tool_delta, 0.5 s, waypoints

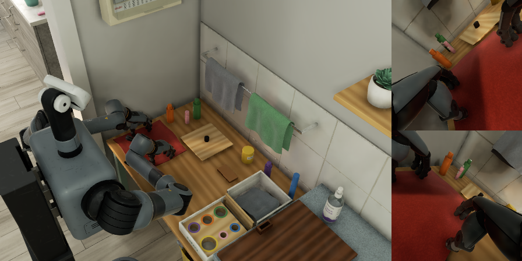R -161 1336 1196, -3 100 6, 70 -2 72, 58, tips 17 10 123, 27 84 125, 6 85 125, -16 84 121. L -261 1335 1362, -2 100 8, -83 2 -56, 57, tips 17 -10 124, 27 -84 125, 6 -84 125, -16 -84 121. Base. Camera 1354, 0 70 72, 100 0 0

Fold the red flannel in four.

R499500505500500500479t500505500i500492500m500493500r500492500 L500500504500500500477t500494500i500508500m500508500r500508500 B500500500
